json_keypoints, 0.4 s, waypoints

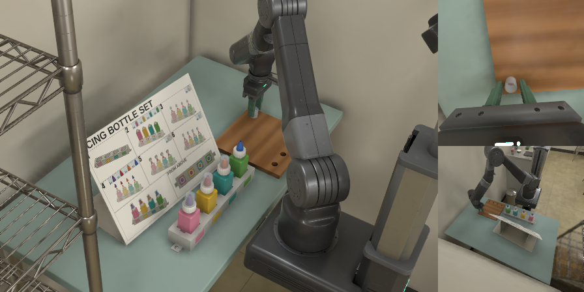R 433 -428 44, 0 0 -100, 2 100 0, 37. Base. Camera -210 1024 1242, 35 -67 -65, -86 -51 6
{"arm": {"points": [432.8, -428.3, 164.3, 432.4, -456.5, 44.3, 433.3, -399.8, 44.3]}, "base": [0.0, 0.0, 0.000]}

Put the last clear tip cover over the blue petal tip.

{"arm": {"points": [432.7, -428.0, 158.7, 432.4, -456.4, 38.8, 433.3, -399.8, 38.7]}, "base": [-0.2, 0.1, 0.000]}
